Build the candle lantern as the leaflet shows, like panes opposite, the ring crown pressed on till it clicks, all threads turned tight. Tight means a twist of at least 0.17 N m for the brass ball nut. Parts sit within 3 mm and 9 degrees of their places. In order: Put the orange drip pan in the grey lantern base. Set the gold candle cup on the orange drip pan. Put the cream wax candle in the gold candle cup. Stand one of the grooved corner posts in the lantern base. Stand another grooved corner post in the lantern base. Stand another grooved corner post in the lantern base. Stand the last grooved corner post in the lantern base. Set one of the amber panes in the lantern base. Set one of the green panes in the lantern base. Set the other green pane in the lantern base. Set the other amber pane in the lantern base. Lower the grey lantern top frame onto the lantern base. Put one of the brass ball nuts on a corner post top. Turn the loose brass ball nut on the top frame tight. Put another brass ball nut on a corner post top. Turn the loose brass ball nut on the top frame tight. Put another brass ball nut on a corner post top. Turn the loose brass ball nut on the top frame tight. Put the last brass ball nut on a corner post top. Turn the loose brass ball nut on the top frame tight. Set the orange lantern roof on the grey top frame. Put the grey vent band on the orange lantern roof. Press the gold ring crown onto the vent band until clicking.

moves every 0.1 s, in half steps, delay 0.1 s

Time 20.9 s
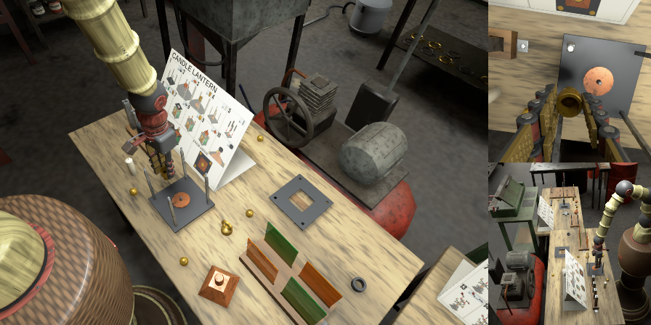C552 R455679377499600501574501433029e435514343

R532570465498516499500
R517556482499508497500
R504530493
hold
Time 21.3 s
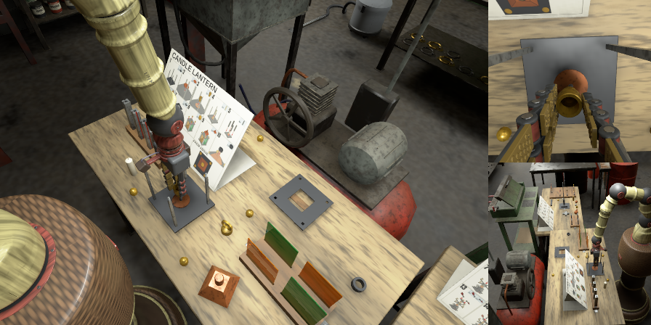C552 R461691371500600499567500426029e442522347

hold
hold
hold
hold
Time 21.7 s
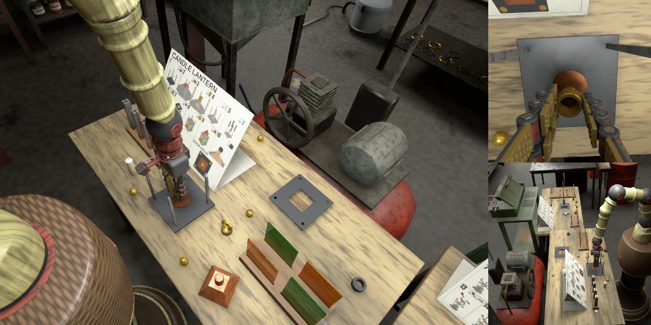C552 R461692371500600500567500426029e442522347

R501498498
R502498496
hold
hold
